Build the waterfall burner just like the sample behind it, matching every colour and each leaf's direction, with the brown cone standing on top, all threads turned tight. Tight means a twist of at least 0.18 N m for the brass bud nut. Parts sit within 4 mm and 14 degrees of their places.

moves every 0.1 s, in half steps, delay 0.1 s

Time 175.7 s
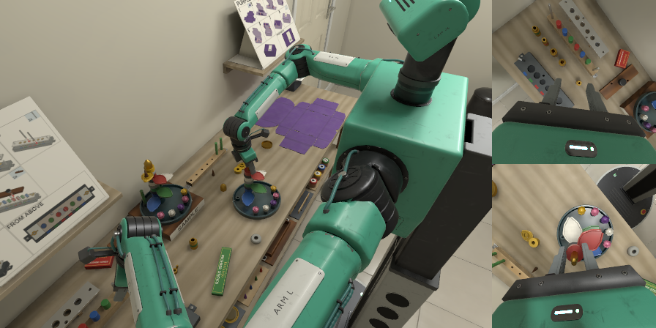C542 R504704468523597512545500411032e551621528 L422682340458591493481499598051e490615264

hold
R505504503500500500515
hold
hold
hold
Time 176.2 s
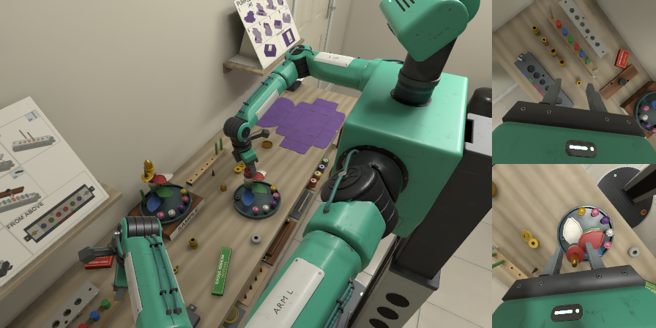C542 R504705468523597512545500411047e551622528 L422682340458591492481499598051e490615265

R501488498e491488495
R498476496
R489460491500498500503
R482444483500496500500
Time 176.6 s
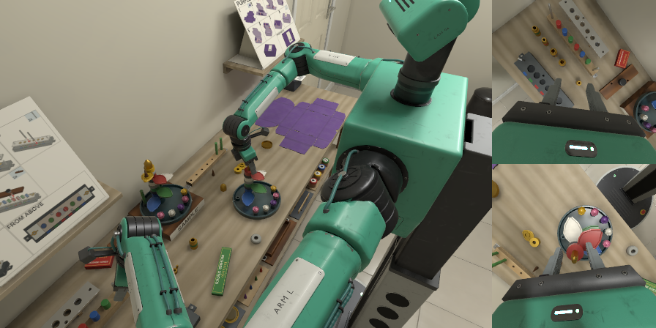C542 R504701467523597512545500411049e550619528 L422682340458591492481499598051e490615264

R481462466500488500510
R482508443500474500500
R491542425500464500500
R504554419500462500500e451530441
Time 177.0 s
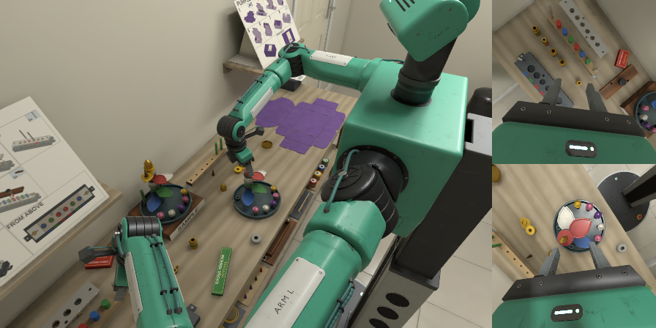C542 R499698458522596515557500418060e544618522 L422682340458591492481499598051e490615264

R515554419499464502500e455530439
R520554419499464502500
R520554419500464500500
R518554418500464500500
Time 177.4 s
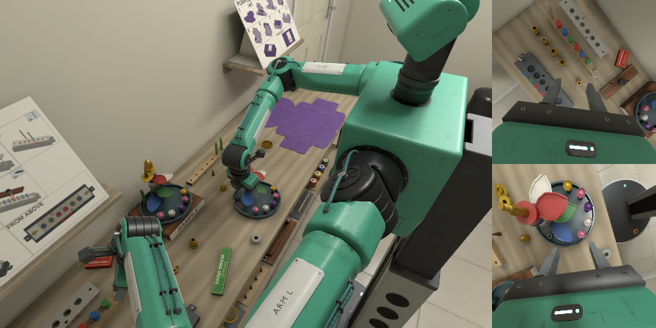C542 R502711440517596520578500437060e534625509 L422682340458591492481499598051e490615264

R518554418499464502500
R515554419499462502500
R516548426499466502500
R514540436499472502500e480524435
